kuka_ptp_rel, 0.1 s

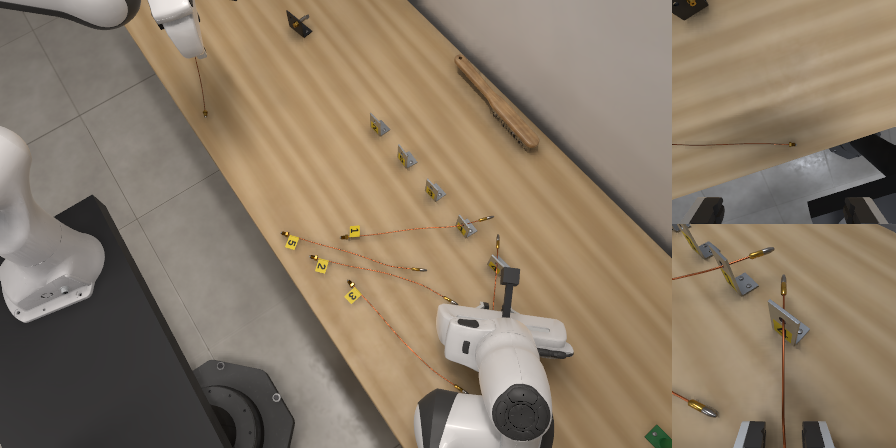R joints -65 81 71 116 -93 28 -176, 696 -244 43, 45 48 -75, 73 -68 0, 24. L joints 61 -30 -71 135 -30 56 -190, 533 468 211, 7 -6 -100, -33 -94 3, 80. Camera 402 -320 954, 16 37 -91, 83 -55 -8

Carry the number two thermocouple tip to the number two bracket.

R: PTP_REL {A1 -0.13, A2 -0.25, A3 0.18, A4 0.08, A5 -2.53, A6 -1.14, A7 3.61}
L: PTP_REL {A1 0.07, A2 0.03, A3 -0.11, A4 -0.03, A5 0.02, A6 -0.03, A7 -0.05}
